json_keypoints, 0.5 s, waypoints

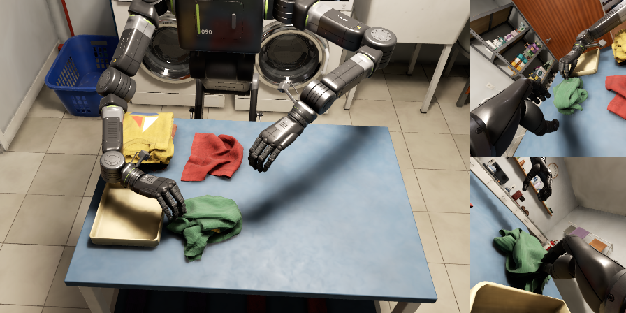R 672 -50 61, 41 57 -71, 14 73 67, 0, tips 15 41 125, 22 53 126, 5 52 126, -12 47 121, -28 49 109. L 566 166 171, 23 -25 -94, -63 69 -34, 52, tips 15 -14 124, 21 -80 125, 4 -80 125, -13 -81 121, -28 -83 109. Base. Camera 1370 136 1034, -68 -4 -73, -7 100 2
{"right": {"points": [623.3, -119.1, 146.3, 670.7, -57.8, 54.1, 673.5, -43.2, 67.5], "thumb": [15.2, 41.3, 124.9], "index": [21.5, 52.7, 126.3], "middle": [5.5, 52.0, 125.9], "ring": [-12.2, 47.0, 121.2], "little": [-28.0, 49.0, 109.2]}, "left": {"points": [538.8, 196.3, 284.3, 543.6, 191.1, 159.2, 589.0, 141.2, 183.6], "thumb": [15.0, -13.5, 124.3], "index": [21.0, -80.3, 125.1], "middle": [3.8, -80.2, 125.0], "ring": [-12.8, -80.5, 121.4], "little": [-27.9, -82.6, 109.0]}, "base": [0.0, 0.0, 0.000]}

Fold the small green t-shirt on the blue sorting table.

{"right": {"points": [613.4, -113.1, 194.6, 661.0, -51.6, 102.7, 663.8, -37.0, 116.0], "thumb": [22.1, 87.9, 94.4], "index": [18.2, 23.8, 111.1], "middle": [4.9, 38.0, 117.8], "ring": [-12.2, 47.4, 121.2], "little": [-27.9, 49.8, 109.2]}, "left": {"points": [538.6, 195.9, 285.7, 543.7, 190.4, 160.8, 588.8, 141.0, 185.1], "thumb": [15.1, -13.3, 124.3], "index": [21.0, -80.5, 125.1], "middle": [3.8, -80.3, 124.9], "ring": [-12.8, -80.7, 121.4], "little": [-27.8, -82.6, 109.0]}, "base": [-0.2, -0.2, 0.000]}
